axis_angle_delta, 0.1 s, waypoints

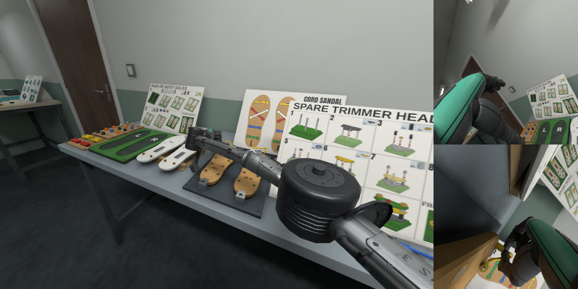R 804 -112 53, 32 -90 -30, 90 39 -21, 0, tips 18 38 106, 19 52 109, 7 45 63, -10 43 56, -22 41 51. L 475 236 453, 75 1 -66, -66 0 -75, 96, tips 15 12 123, 21 -106 124, 4 -106 125, -13 -107 122, -28 -104 102. Base. Head -5 8. Camera 232 -9 330, 90 -9 -43, -9 -100 3

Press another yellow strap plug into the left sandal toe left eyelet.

right position: -0.1 0.0 -0.1; rotation: 0.94 0.28 0.16 0.6; gripper: 0.0; thumb: 0.0 -0.2 -0.1; index: -0.1 0.5 -0.2; middle: 0.0 -0.2 0.7; ring: 0.0 -0.2 0.6; little: 0.1 -0.2 0.5
left position: 0.0 0.0 0.1; rotation: -0.67 -0.27 -0.70 0.1
base: 0.0 0.0 -0.1
head: -0.1 0.0
